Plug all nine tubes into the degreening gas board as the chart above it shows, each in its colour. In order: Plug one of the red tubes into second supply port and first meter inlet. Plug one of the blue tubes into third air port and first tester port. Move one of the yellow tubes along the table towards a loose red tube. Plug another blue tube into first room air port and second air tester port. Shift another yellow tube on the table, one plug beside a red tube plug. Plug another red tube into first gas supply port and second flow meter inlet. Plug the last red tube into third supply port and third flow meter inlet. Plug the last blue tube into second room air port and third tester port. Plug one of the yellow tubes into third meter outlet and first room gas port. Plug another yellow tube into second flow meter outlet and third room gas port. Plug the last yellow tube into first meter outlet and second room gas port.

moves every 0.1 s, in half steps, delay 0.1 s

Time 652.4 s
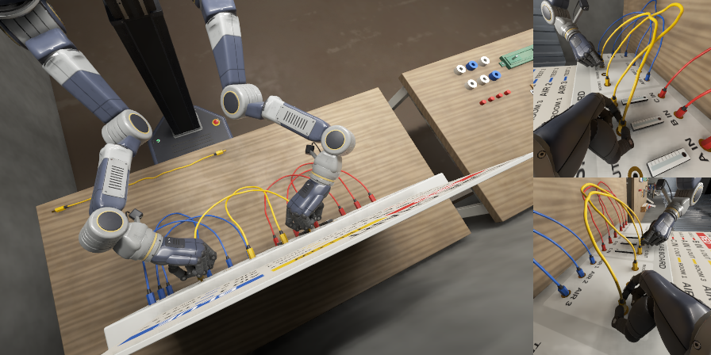C572 R471663241530564430592500539005t520532607i519560608m507545563r490543556l478542551e418658332 L538663268530565430592500539005t522467607i518439609m507454562r490456556l478458550e493654356

R486502530t499508498i501493498m500500504r500499504l501499503 L487506533t496492497i501508496m500501505r500502504l501502504
Rt500505498i501496498m500500497r500501497 L491504524t500495498i501505498m500500497r500500497l500500498
Rm500500497r500500497 Lm500500497r500500497
R500498498m500500497r500500497l500500498 L498500498t500499500m500500497r500500497l500499498
Rr500501498l500501498 L499500496m500500497r500499498l501499498
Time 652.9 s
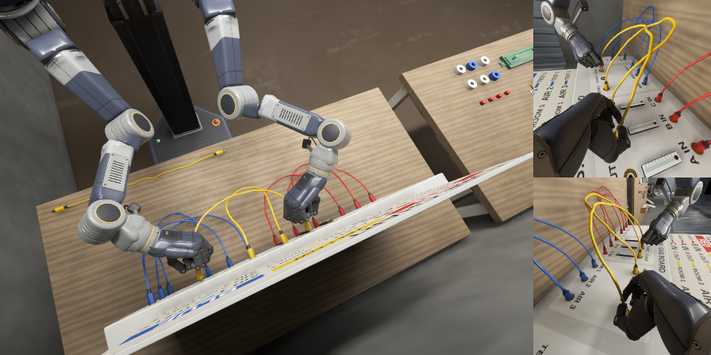C572 R470664244530564430592499539000t518537605i519556607m506544568r490541561l479540555e418662335 L536664273530565430592500539000t518463605i519444607m507457568r490459561l479461555e491657358

R499498494m500501498 L501496496t500499500
R502496489i500498500m500500498r500501499 L505494493t500497499i500503499m500499498r500499498l500499498
R503496485t500502500r500501499l500500499 L507496486t500496499m500499498r500499498
R502500481i500497499m500500498r500501498 L508500482t500495498i501505498r500499498
R503500475t499504500i500496499l500501498 L512500477m500499498r500499498l500499499
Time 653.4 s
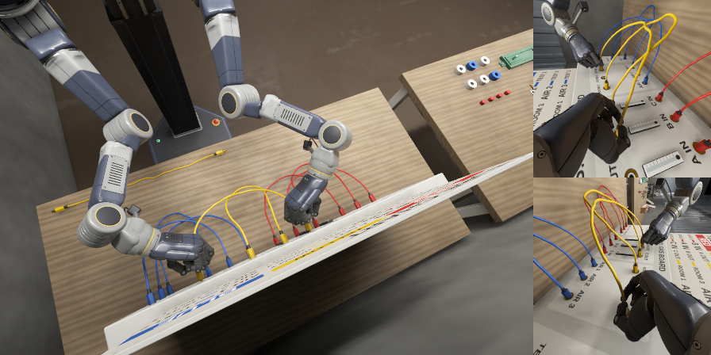C572 R470664243530565430592500539000t519537604i519556607m506544565r490542559l479541553e418660333 L536664271529565430592500539000t518463605i519444607m507456565r490458558l478459552e492656357

R505502466t499504499i500495499m500501498 L517502472498498498500t500494498i501506498
R506504462t499505499i501495499r499501499 L518504468
R505502458t499506498i501494498 L518504468l500500499
R505500464
Rr500500499 Lr500499499
